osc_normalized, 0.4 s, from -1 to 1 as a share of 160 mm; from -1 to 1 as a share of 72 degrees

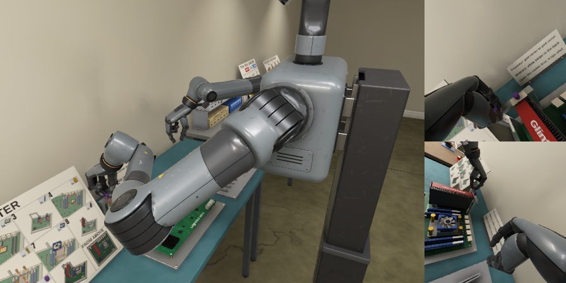R 533 -185 209, 0 0 -100, 74 67 0, 7, tips 16 30 124, 25 63 125, 6 44 74, -13 40 67. L 593 161 152, 0 0 -100, -100 5 0, 5, tips 17 -35 124, 24 -56 126, 6 -57 125, -13 -40 66. Base. Camera -33 741 702, 37 -83 -43, -91 -41 0

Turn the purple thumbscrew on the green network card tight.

[0.000, 0.000, 0.000, 0.000, 0.000, 0.000, 0.84, 0.000, 0.000, 0.000, 0.000, 0.000, 0.000, 0.000, 0.000, 0.000, 0.000, 0.000, 0.000, -0.009, 0.008, -0.009, -0.004, 0.008, -0.462, 1.00, 0.006, -0.066, -0.026, -0.007, 0.033, -0.018, 0.000, 0.030, -0.015, 0.000, 0.000, -0.027, 0.000, 0.000, 0.000]
